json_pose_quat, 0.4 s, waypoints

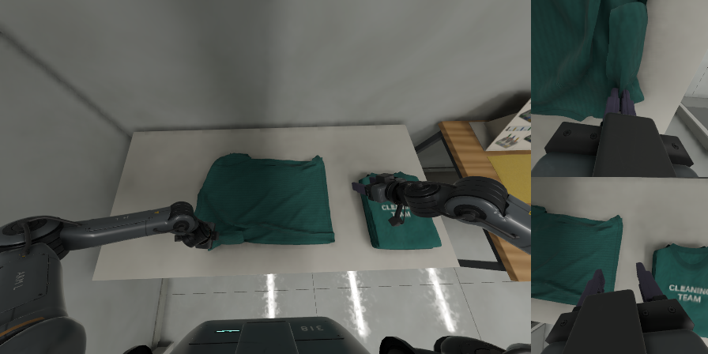R 410 -356 275, 49 13 -86, 27 -96 1, 59. L 260 223 61, 0 0 -100, -100 10 0, 7. Base. Camera 216 -2 866, 36 -1 -93, -3 -100 0
{"right": {"position": [0.410, -0.356, 0.275], "rotation": [0.032, -0.957, -0.131, -0.258], "gripper": 0.059}, "left": {"position": [0.260, 0.223, 0.061], "rotation": [0.002, 0.672, -0.741, 0.000], "gripper": 0.007}, "base": [0.000, 0.000, 0.000]}

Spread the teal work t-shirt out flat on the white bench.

{"right": {"position": [0.410, -0.357, 0.275]}, "left": {"position": [0.255, 0.224, 0.039], "rotation": [-0.002, 0.668, -0.744, -0.003]}}
